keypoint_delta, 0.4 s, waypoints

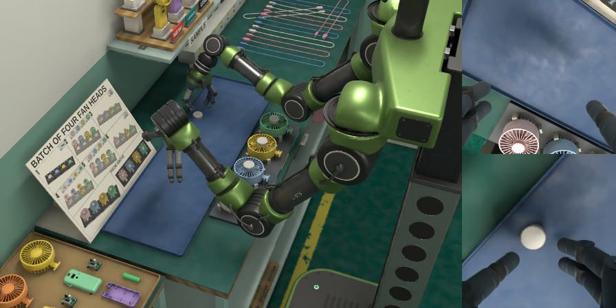R -106 1289 1648, 0 100 0, 88 0 48, 41, tips 0 -30 145, 12 28 147, -12 28 147. L -158 1181 1237, 0 100 -1, -6 1 100, 103, tips 0 61 146, 12 -59 146, -12 -59 147. Base. Camera 1348, 0 68 73, 100 0 0

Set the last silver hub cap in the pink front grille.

R489527504502499501494500497t500501500i500500500m500500500 L500500500500501496499501505t500500500i500500500m500500500 B500500500
